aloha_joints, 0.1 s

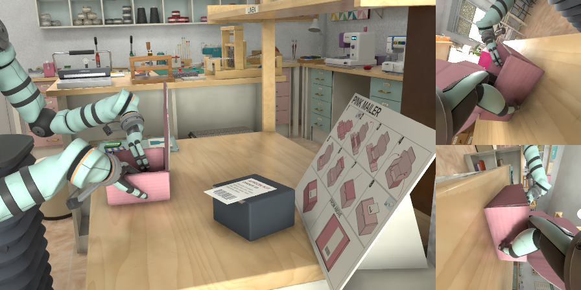R joints 4 13 -10 114 71 -67 -69, 443 -107 804, 65 16 -74, 3 97 24, 6, tips 14 32 104, 17 50 105, 4 51 105. L joints 20 25 -17 105 88 -83 -44, 446 102 803, 31 -19 -93, 2 98 -19, 18, tips 13 -24 104, 17 -55 105, 4 -54 105. Torso joints 241. Base. Camera 458 -1001 1142, 17 95 -26, 98 -18 -3
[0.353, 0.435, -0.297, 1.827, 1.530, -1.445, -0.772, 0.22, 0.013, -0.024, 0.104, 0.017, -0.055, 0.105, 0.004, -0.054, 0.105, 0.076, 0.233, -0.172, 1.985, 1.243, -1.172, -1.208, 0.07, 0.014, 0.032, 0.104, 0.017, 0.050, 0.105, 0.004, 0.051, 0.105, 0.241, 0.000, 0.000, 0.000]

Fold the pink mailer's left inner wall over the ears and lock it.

[0.353, 0.435, -0.297, 1.826, 1.530, -1.445, -0.772, 0.03, 0.013, -0.028, 0.104, 0.017, -0.054, 0.105, 0.004, -0.052, 0.105, 0.069, 0.231, -0.171, 1.978, 1.248, -1.153, -1.244, 0.00, 0.015, 0.044, 0.100, 0.017, 0.045, 0.103, 0.004, 0.042, 0.100, 0.241, 0.000, 0.000, 0.000]
